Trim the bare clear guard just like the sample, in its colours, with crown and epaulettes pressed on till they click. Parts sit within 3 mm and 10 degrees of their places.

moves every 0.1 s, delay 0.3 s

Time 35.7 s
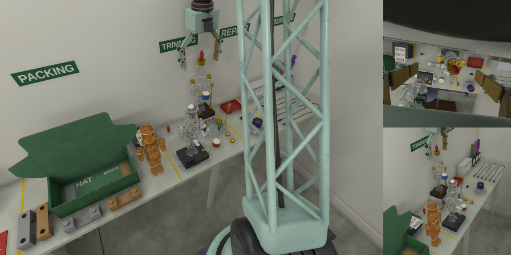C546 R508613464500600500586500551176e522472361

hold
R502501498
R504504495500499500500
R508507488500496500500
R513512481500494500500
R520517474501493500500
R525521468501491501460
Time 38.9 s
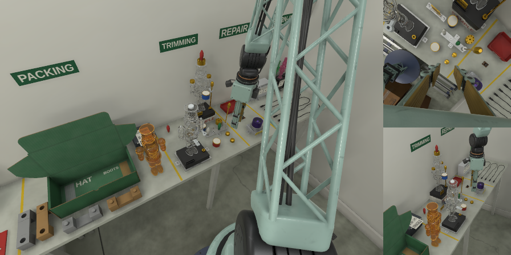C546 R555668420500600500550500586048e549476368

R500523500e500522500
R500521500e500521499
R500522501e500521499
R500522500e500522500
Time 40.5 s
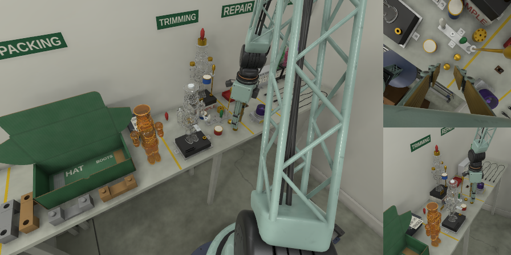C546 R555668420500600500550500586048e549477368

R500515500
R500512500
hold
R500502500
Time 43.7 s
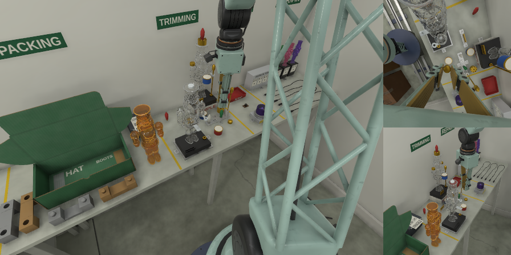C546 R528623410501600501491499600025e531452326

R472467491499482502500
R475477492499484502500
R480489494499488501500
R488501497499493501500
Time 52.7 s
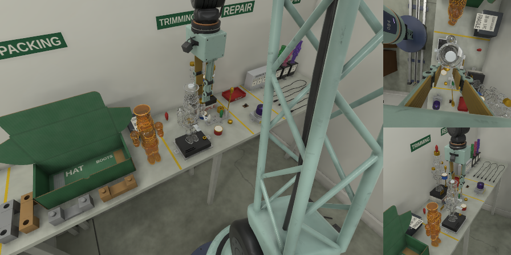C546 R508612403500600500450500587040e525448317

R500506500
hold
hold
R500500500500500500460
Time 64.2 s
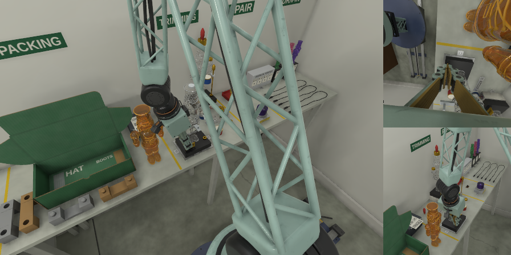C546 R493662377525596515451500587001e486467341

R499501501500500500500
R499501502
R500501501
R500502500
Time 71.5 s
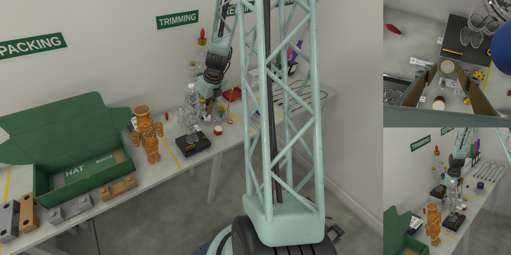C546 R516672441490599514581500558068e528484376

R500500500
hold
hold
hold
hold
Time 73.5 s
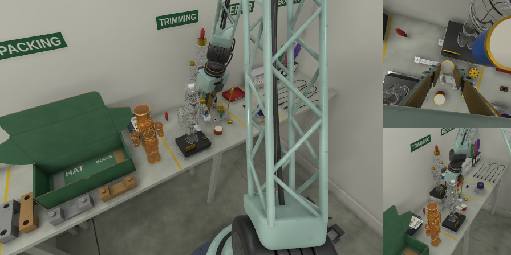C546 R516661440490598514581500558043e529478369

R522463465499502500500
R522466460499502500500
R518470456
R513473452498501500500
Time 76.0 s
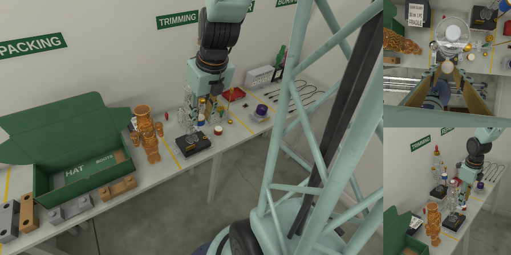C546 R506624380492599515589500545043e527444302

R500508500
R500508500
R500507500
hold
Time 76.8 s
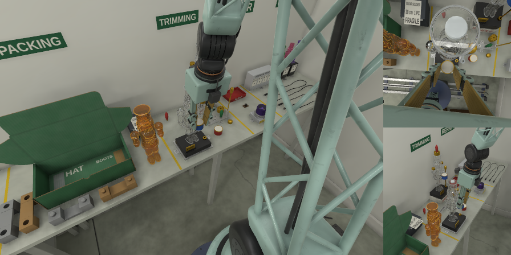C546 R506632382492599515589500545043e525446311

R500507500
R500506500500499500515
hold
R500501500500500500500
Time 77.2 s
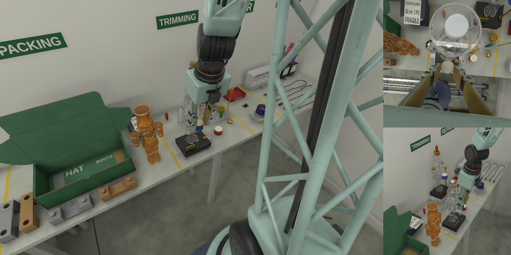C546 R506633382492599515589500545043e525447312

R500501500
hold
hold
hold
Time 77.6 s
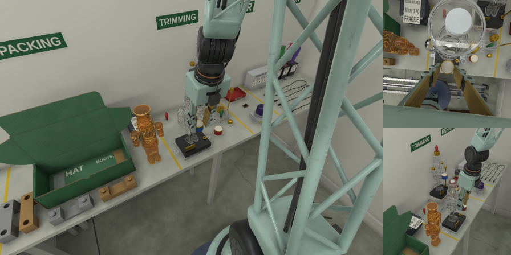C546 R506634382492599515589500546058e525447314

hold
R501495499
R502488498
R504477496
R508470497500500500480
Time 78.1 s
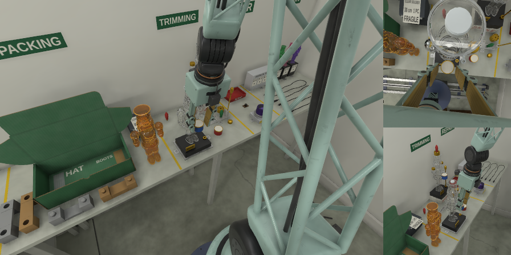C546 R506634382492599515589500546058e525447314

R521469503502498501500
R535474514503496502500
R542482527503495502500
R540489537503496501500
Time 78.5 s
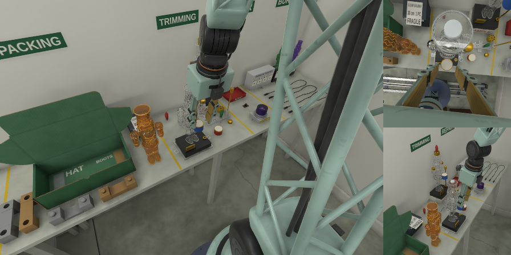C546 R508626381492598516589500546058e528444304

R536494545502497500500
R532496548502497499500
R530497550503498499500
R528498551503499499500
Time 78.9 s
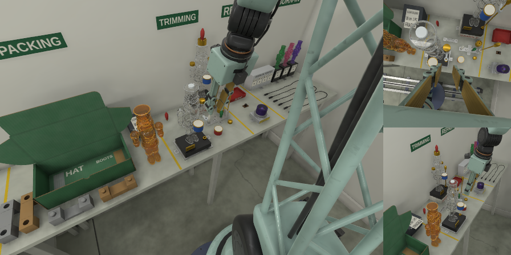C546 R524617392486597519585502552038e537444303

R527498552503499499500
R525499553503498499500
R525501552503498500500
R523504550503499500500
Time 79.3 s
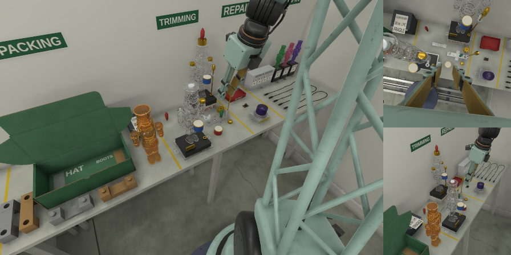C546 R535615410485597520584502555038e540447313

R519510543504499500500
R514515532
R509516519
R504513509
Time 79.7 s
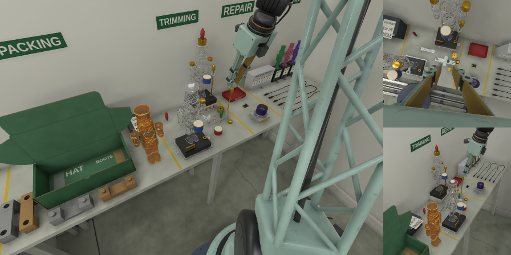C546 R546615432483596521582502557038e546453329

R500508501
hold
hold
hold
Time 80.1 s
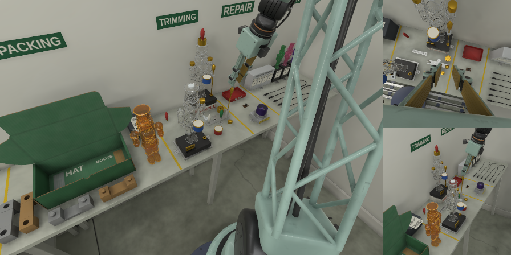C546 R550621441483596523581501558038e549458338

R500503501
R500508501
R500514501
R500517500
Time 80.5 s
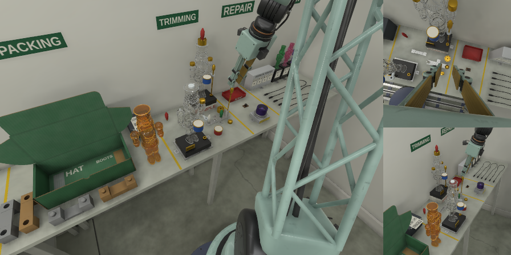C546 R550621441483596524582500558038e549458338

R500518500
R500516500
R500512500
R500509499
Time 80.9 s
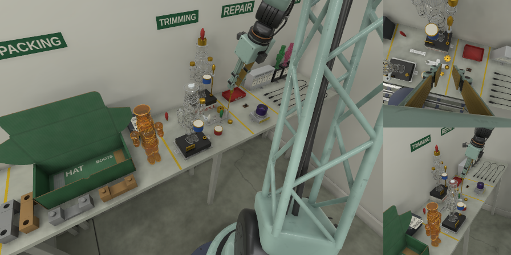C546 R550626441483596524582500558038e550459342

R500505500
hold
R500500500
R500500500500500500472
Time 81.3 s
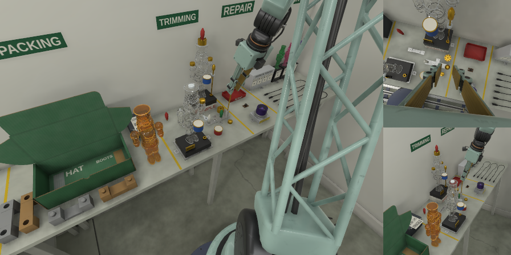C546 R550632441483596524582500558038e550462346

R500500500
hold
hold
hold
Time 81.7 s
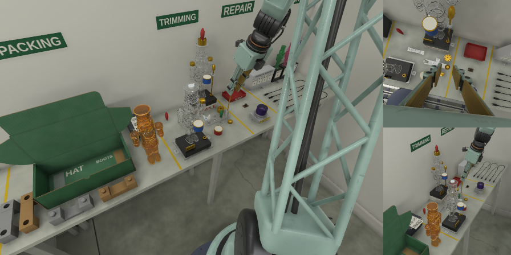C546 R550633441483596524582500558029e550462346

hold
R500500500500500500493
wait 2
R500498500
R500492500e500492500
R500483500e500483500
R500476500e500477499
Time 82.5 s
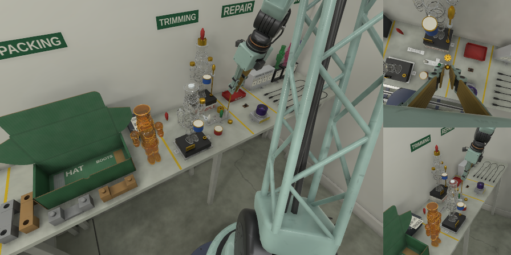C546 R550633441483596524582500558016e550462346

R500473500e499476497
R500475500e499477498
R500477500e500478499
R500481500e500480501
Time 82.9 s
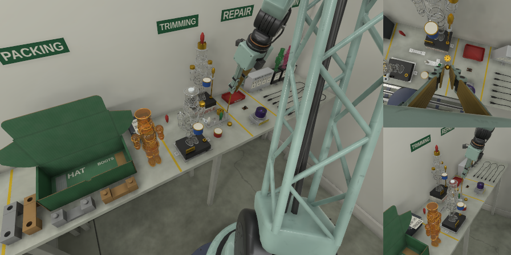C546 R550632441483596524582500558016e550461345

R500482500e500480502
R500487500e501482505
R500494500
hold
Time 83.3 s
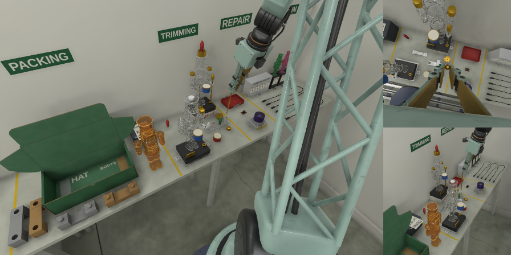C546 R550631441483596524582500558016e550461344

hold
hold
hold
R499497497
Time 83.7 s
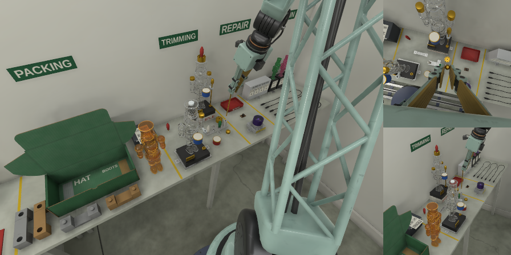C546 R550633441483596524581500558016e550462346

R497495492499499499500
R493490485499498499500
R489487478498497498500
R484481469497496498500
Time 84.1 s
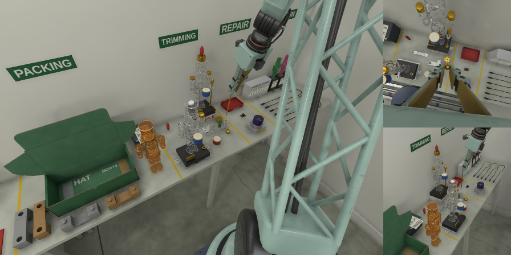C546 R549632440483596524581500558016e550461344

R481478464496495498500
R480477461495495498500
R480476459495494498500
R479475460495494498500
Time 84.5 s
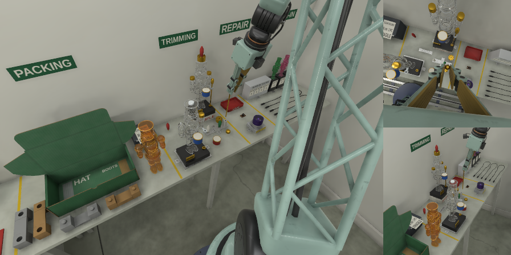C546 R545627432485596522579499561016e546456336

R478475460495494499500
R477474461496494499500
R475474462497494500500
R472474467499495502500
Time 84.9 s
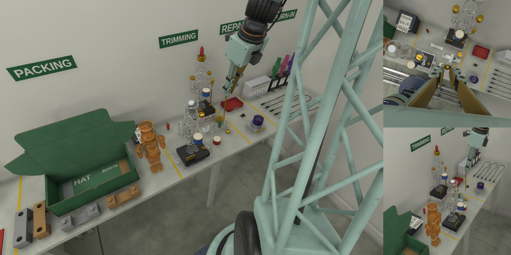C546 R535615413488598517574498567016e539447315

R469477474500495504500
R471486482501495505500
R476497489502496506500
R485506495
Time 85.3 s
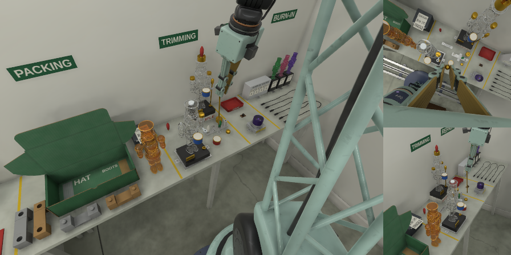C546 R526606400488598515569498572016e536443300

R494508498500499503500
R498506501
hold
R500500500
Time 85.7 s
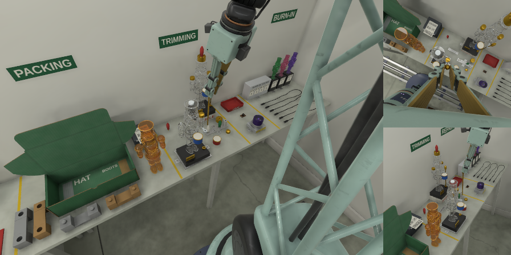C546 R516603394481597517566499576016e535442293

hold
hold
R500504500
R500509500
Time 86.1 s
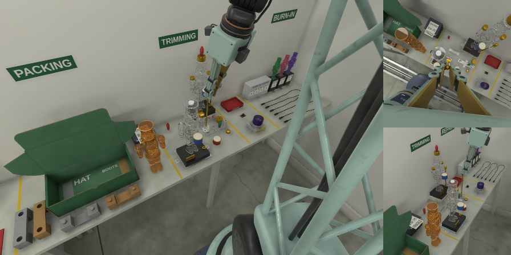C546 R516605394481597517565500576016e535442294

R499512500
R500512500
R500511500
R500511500
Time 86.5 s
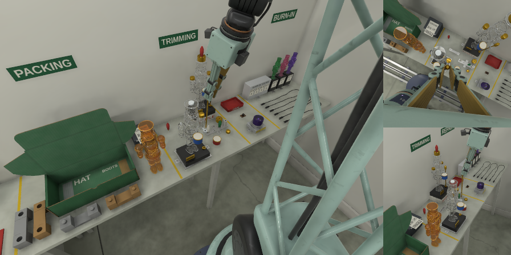C546 R516607394481597516565500576016e535442296

R500509499
R500507500
R500504500
hold
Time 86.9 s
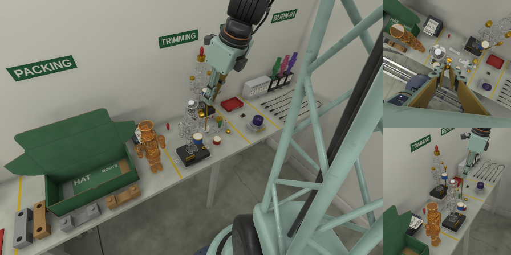C546 R516612394481597516565500576016e535443300

hold
hold
R500505500
R500511500
R500521501
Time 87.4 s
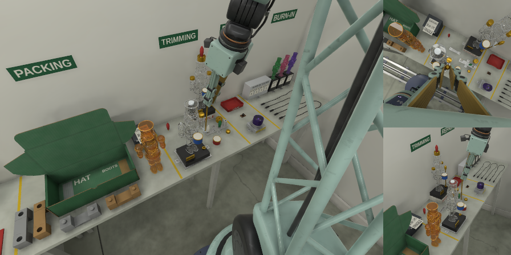C546 R516613394481597517565500576016e535443302

R500528500
R500534500
R500534499
R501533500
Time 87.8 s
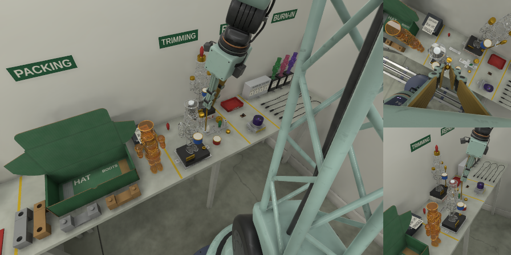C546 R516620394481597516565500576016e534446309

R501531500
R500528500
R499523499
R500517499
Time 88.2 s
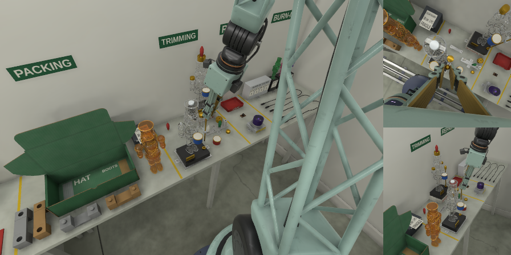C546 R516634394480597516565500576016e534450324

R500513500
R500510500
R500508500
hold
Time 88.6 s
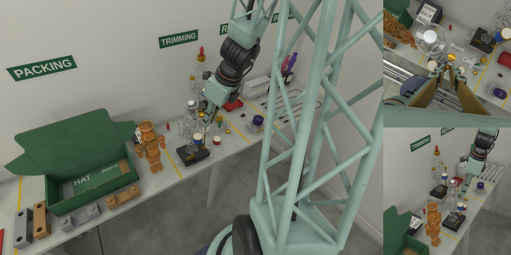C546 R516643394481597517565500576016e534454331

hold
hold
R500501500
hold
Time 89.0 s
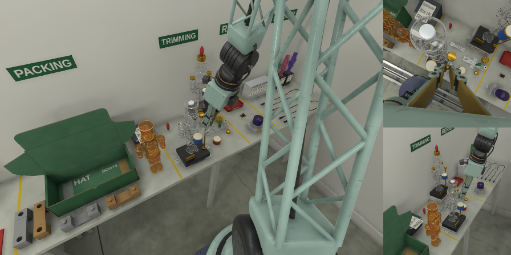C546 R516646394481597517565500576016e534455335

hold
R500500500500500500510
hold
hold
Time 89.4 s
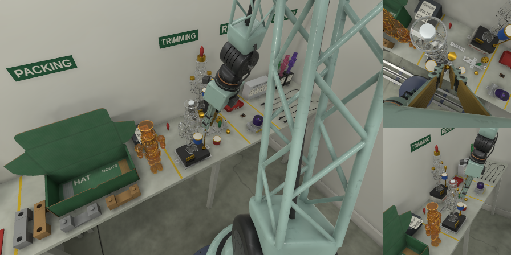C546 R516646394481597517565500576016e534455335

hold
hold
hold
hold
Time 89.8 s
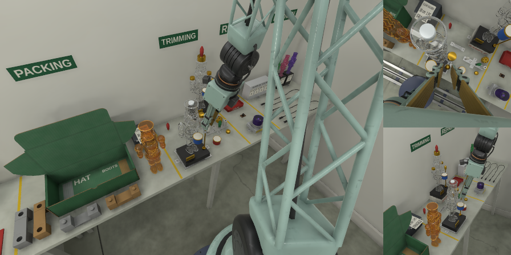C546 R516646394481597517565500576027e534455335

hold
R500496500
R500489500
R501479500
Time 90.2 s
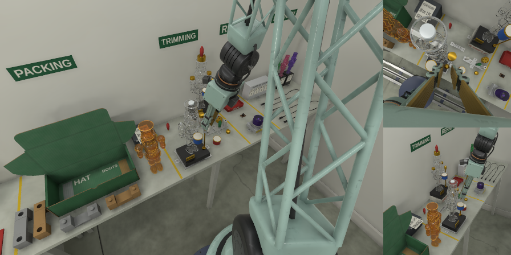C546 R516646394481597517565500576027e534455335

R505474501
R519483505498500498500
R533498511497501497521
R539517519496502496500
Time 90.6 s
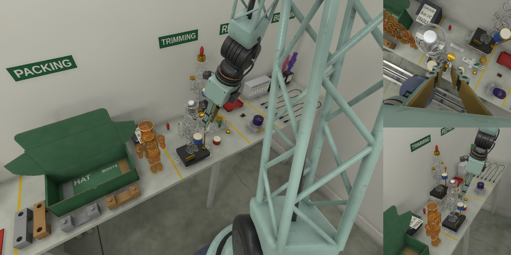C546 R517638394481597517565500576027e534451326

R538528522496502495500
R532535527496503494500
R528538530496504494500
R525539532496504494500
